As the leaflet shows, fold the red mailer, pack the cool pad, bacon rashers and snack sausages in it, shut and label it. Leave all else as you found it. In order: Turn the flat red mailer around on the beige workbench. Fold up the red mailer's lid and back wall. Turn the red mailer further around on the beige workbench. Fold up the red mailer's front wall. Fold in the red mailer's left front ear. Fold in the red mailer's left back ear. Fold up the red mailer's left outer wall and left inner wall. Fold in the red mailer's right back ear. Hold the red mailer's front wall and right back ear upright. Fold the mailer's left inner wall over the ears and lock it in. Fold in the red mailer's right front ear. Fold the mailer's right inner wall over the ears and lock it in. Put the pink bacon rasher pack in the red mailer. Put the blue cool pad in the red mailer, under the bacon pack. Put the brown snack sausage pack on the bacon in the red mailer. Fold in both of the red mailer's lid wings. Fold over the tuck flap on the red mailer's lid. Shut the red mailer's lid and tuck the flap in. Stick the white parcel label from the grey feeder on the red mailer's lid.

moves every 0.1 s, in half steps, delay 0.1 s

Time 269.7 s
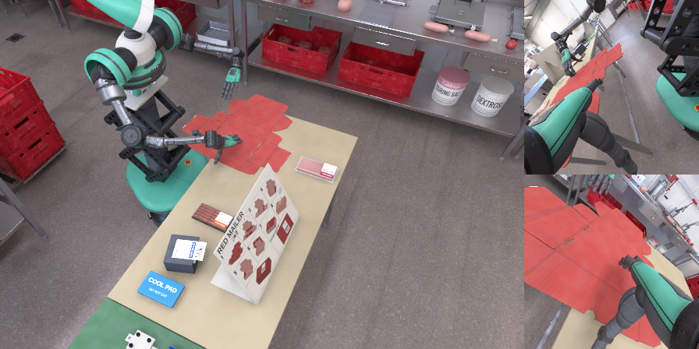C550 R459829553501600502550497587096t515463606i521630607m504631608r487631604l469624585e366783535 L452835677495598481530519593096t522531614i526357597m505347602r482355597l462377585e388791737

hold
L497504502
hold
R501502502
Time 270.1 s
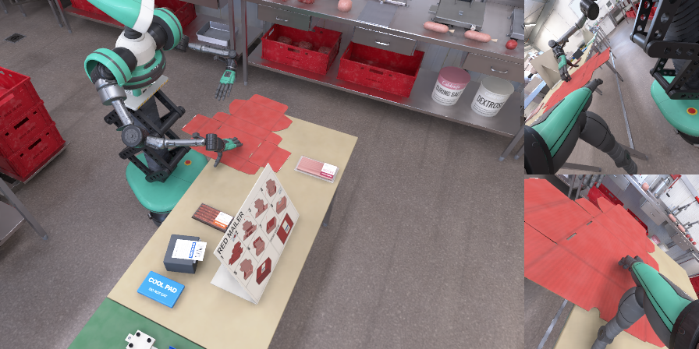C550 R459831553501600502550498586096t515463606i521630607m504631608r487631604l469624585e366783536 L449838680494598480531521593096t522531614i526357597m505347602r482355597l462377585e385791737

R498510501
R498520501
R498522501
R498524501m500499501
